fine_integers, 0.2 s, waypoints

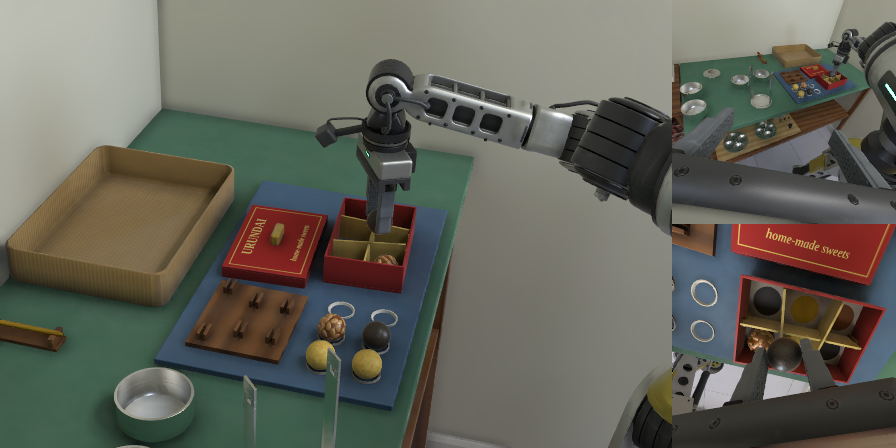R 10 -613 97, 1 0 -100, -44 -90 -1, 38. L 271 91 385, 6 -91 -41, -100 -3 -8, 110. Base. Camera 941 270 878, -59 -61 -53, -74 67 5
973,-61288,9674,-30528,7141,-108,3758,27127,9144,38475,15169,-15534,10685,11000,0,0,0

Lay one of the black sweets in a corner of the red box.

-3376,-63306,9561,-31045,4916,57,3550,27133,9138,38498,15173,-15534,10681,11000,-9,7,-1
